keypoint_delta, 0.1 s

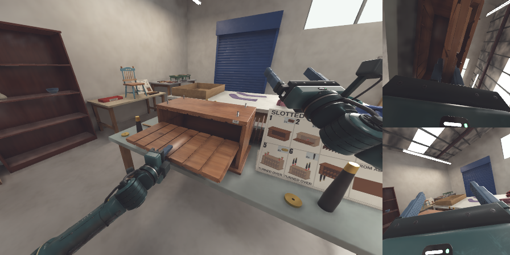R 274 15 392, -6 -46 89, 100 0 7, 110. L -87 306 434, 34 0 94, 0 -100 0, 18. Base. Head 2 25. Camera 444, 0 42 91, 100 0 0

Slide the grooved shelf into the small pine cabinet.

R500500499500499500500499501 L503500503500513500500477500 B500500500 E500500
